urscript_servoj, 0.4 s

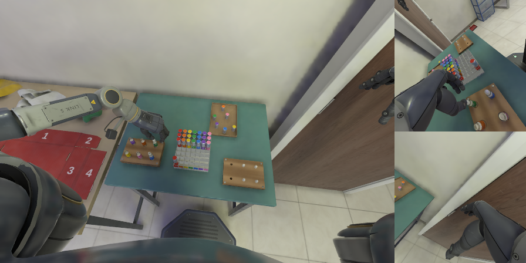R joints 82 74 -55 101 72 -90 8, 449 -421 1211, 0 0 -100, 100 0 0, 96, tips 15 -12 123, 21 106 124, 4 106 125, -13 107 122, -28 104 102. L joints 64 79 -114 92 -65 50 105, 407 207 956, 1 2 -100, -5 100 2, 20, tips 14 -29 124, 24 -65 125, 6 -64 125, -10 -40 66, -21 -39 60. Torso joints 710. Base. Head 7 59. Camera 95 6 1556, 51 6 -86, 12 -99 0
servoj([1.4283, 1.2946, -0.9649, 1.7553, 1.2599, -1.5628, 0.1395]) # right
rq_move(0) # right
set_thumb([0.015, -0.012, 0.123]) # right
set_index([0.021, 0.106, 0.124]) # right
set_middle([0.004, 0.106, 0.125]) # right
set_ring([-0.013, 0.107, 0.122]) # right
set_little([-0.028, 0.104, 0.102]) # right
servoj([1.1193, 1.3753, -1.9977, 1.5986, -1.1290, 0.8722, 1.8260]) # left
rq_move(202) # left
set_thumb([0.014, -0.029, 0.124]) # left
set_index([0.024, -0.065, 0.125]) # left
set_middle([0.006, -0.064, 0.125]) # left
set_ring([-0.010, -0.040, 0.066]) # left
set_little([-0.021, -0.039, 0.060]) # left
set_torso([0.710])
set_base([0.000, 0.000, 0.0000])
set_head([0.1182, 1.0281])

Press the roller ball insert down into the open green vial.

servoj([1.4224, 1.3012, -0.9624, 1.7500, 1.2623, -1.5654, 0.1422]) # right
servoj([1.1227, 1.3565, -1.9979, 1.5791, -1.1151, 0.8848, 1.7970]) # left
set_thumb([0.017, -0.029, 0.125]) # left
set_ring([-0.010, -0.041, 0.066]) # left
set_little([-0.022, -0.039, 0.060]) # left
set_torso([0.709])
set_base([0.000, 0.000, -0.0004])
